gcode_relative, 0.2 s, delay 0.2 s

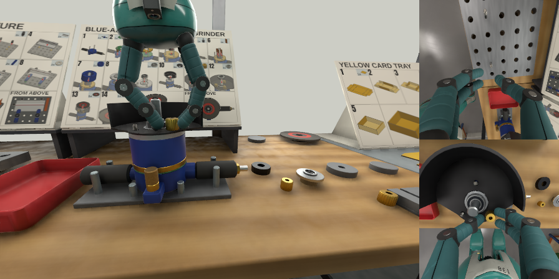R 399 22 121, 0 -6 -100, 9 -99 6, 17, tips 0 -17 145, 12 17 147, -12 18 147. L 372 452 195, 0 0 -100, 98 -17 0, 19, tips 0 19 145, 12 -18 146, -12 -18 147. Base. Head -6 16. Camera 190 -10 148, 96 -10 -27, -11 -99 0

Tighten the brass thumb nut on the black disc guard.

T1 G91 G1 X0.9 Y-1.2 Z6.2 A0.0 B0.0 C3.0 S18.3
T1 M100 (thumb) 0.0 1.4 0.0
T2 G91 G1 X0.0 Y0.0 Z0.0 A0.0 B0.0 C0.0 S19.3
